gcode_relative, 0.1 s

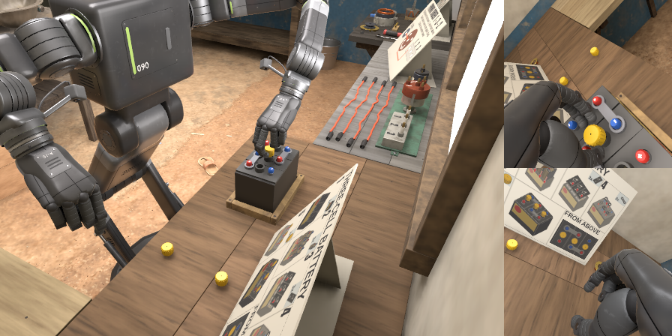R 324 -394 237, 0 0 -100, 100 0 0, 20, tips 15 22 124, 15 72 126, 6 44 74, -10 41 66, -21 39 59. L 378 65 155, 0 1 -100, 6 100 1, 31, tips 15 -24 124, 23 -70 125, 7 -70 125, -10 -41 64, -22 -40 56. Base. Camera 780 -587 671, -46 65 -61, 81 58 2

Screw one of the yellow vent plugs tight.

T1 G91 G1 X-0.1 Y-0.5 Z-0.2 A0.0 B0.0 C0.0 S20.1
T2 G91 G1 X0.0 Y0.0 Z0.0 A-0.2 B-0.1 C4.7 S30.9
T2 M100 (little) 0.4 0.0 1.1
